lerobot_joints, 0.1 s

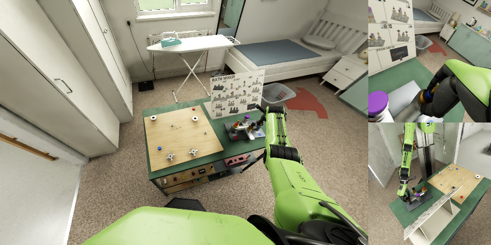R joints 43 24 40 -52 41, 666 -461 86, 10 8 -99, 64 -77 0, 21, tips 14 21 124, 15 68 126, 7 45 69, -10 41 62. Torso joints 786. Base. Camera 124 6 734, 60 5 -80, 9 -100 0
{"j1.pos": 43.5, "j2.pos": 24.1, "j3.pos": 39.8, "j4.pos": -51.9, "j5.pos": 40.8, "grip.pos": 22, "thumb_x.pos": 14.1, "thumb_y.pos": 21.1, "thumb_z.pos": 124.2, "index_x.pos": 15.5, "index_y.pos": 68.4, "index_z.pos": 126.3, "middle_x.pos": 6.6, "middle_y.pos": 45.0, "middle_z.pos": 68.7, "ring_x.pos": -9.9, "ring_y.pos": 41.3, "ring_z.pos": 61.5, "t1.pos": 786.5, "forward.pos": 0.0, "left.pos": 0.0, "turn_left.pos": 0.0}

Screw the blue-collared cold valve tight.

{"j1.pos": 43.5, "j2.pos": 24.1, "j3.pos": 39.8, "j4.pos": -51.9, "j5.pos": 40.8, "grip.pos": 17, "thumb_x.pos": 0.1, "thumb_y.pos": 26.0, "thumb_z.pos": 124.2, "index_x.pos": 29.5, "index_y.pos": 64.4, "index_z.pos": 126.3, "middle_x.pos": 6.6, "middle_y.pos": 45.0, "middle_z.pos": 67.9, "ring_x.pos": -9.9, "ring_y.pos": 41.3, "ring_z.pos": 61.6, "t1.pos": 786.5, "forward.pos": 0.0, "left.pos": 0.0, "turn_left.pos": 0.0}
